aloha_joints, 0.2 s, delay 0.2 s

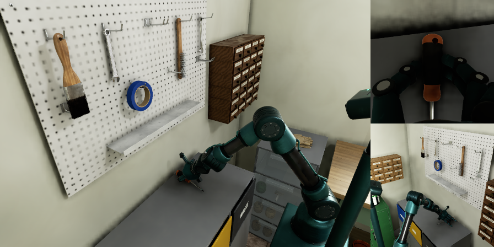R joints -26 31 111 27 4 112, 660 137 23, 64 -20 -74, -17 -98 12, 28, tips 0 -25 144, 35 103 129, 12 22 147, -12 21 146, -35 99 132. Camera 65 928 878, 52 -71 -47, -82 -58 -3
[-0.445, 0.539, 1.938, 0.479, 0.066, 1.955, 0.22, 0.000, -0.025, 0.144, 0.035, 0.103, 0.129, 0.012, 0.022, 0.147, -0.012, 0.021, 0.146, -0.035, 0.099, 0.132]

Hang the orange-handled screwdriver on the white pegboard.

[-0.445, 0.539, 1.938, 0.479, 0.066, 1.955, 0.09, 0.000, -0.007, 0.138, 0.035, 0.098, 0.134, 0.012, 0.009, 0.143, -0.012, 0.009, 0.142, -0.035, 0.095, 0.135]
